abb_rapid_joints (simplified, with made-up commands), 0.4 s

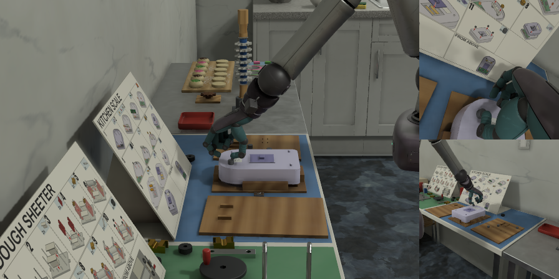R joints -41 34 -15 108 -59 11 85, 542 213 69, 2 -1 -100, 100 2 2, 12, tips 18 27 107, 17 66 108, 7 43 74, -10 40 66, -22 39 59. Torso joints 638. Base. Camera 60 1636 641, 33 -89 -33, -94 -34 -2
MoveAbsJ [-40.6,34.1,-15.4,107.6,-59.3,10.7,85.3], v10, fine, tool0;
g_MoveTo 12.5;
Set_thumb [17.6,27.3,106.8];
Set_index [17.3,66.3,107.7];
Set_middle [6.5,43.2,74.4];
Set_ring [-9.8,40.2,65.8];
Set_little [-21.6,38.8,59.3];
Set_torso [637.7];
Set_base [0.0,0.0,0.0];

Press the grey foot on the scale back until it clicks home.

MoveAbsJ [-38.4,35.5,-13.6,106.2,-57.3,10.5,82.6], v30, fine, tool0;
g_MoveTo 12.3;
Set_thumb [17.5,27.5,106.7];
Set_index [17.2,65.9,107.7];
Set_middle [6.5,43.3,73.7];
Set_ring [-9.9,40.2,65.4];
Set_little [-21.6,39.1,59.0];
Set_base [0.0,-0.1,0.0];
